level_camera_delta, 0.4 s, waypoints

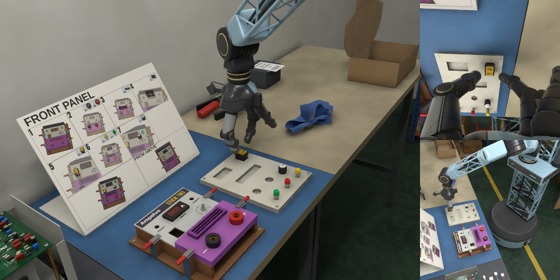R 47 551 979, 0 100 0, 62 1 78, 37, tips 0 -31 176, 30 125 157, 0 29 178, -30 119 162. Camera 621, -4 48 87, 100 7 0

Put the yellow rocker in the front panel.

R500529500501500500499t500500500i500500500m500500500r500506494
